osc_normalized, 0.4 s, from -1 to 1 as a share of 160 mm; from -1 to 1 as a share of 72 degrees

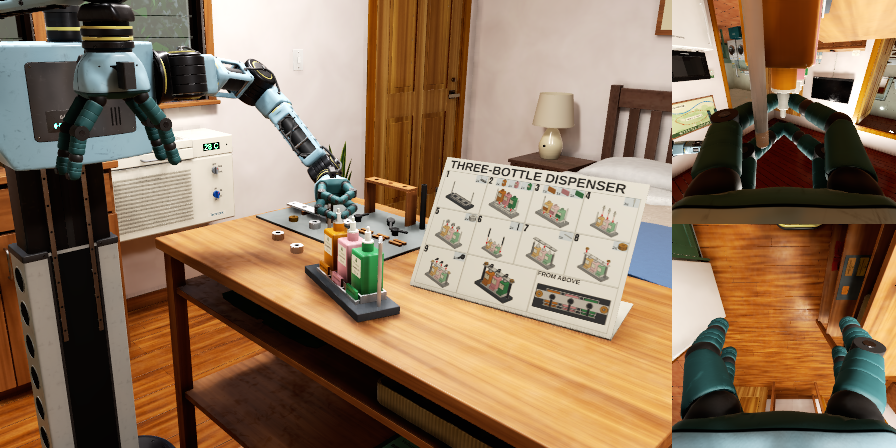R 555 -125 383, 0 0 -100, 0 100 0, 112, tips 19 -66 131, 19 66 131, -19 66 131, -19 -66 131. L 369 428 171, 83 -54 -13, 55 84 -1, 5, tips 19 10 130, 19 -12 130, -19 -4 131, -19 5 130. Base. Camera 1315 -444 548, -70 64 -31, 67 74 1

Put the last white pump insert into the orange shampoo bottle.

[0.000, 0.000, 0.000, 0.000, 0.000, 0.000, -1.00, 0.000, 0.000, 0.000, 0.000, 0.000, 0.000, 0.000, 0.000, 0.000, 0.000, 0.000, 0.000, 0.000, 0.000, 0.000, 0.000, 0.000, 0.000, 0.70, 0.000, 0.176, 0.067, 0.000, -0.253, 0.138, 0.000, -0.256, 0.148, 0.000, 0.238, 0.140, 0.000, 0.000, 0.000]
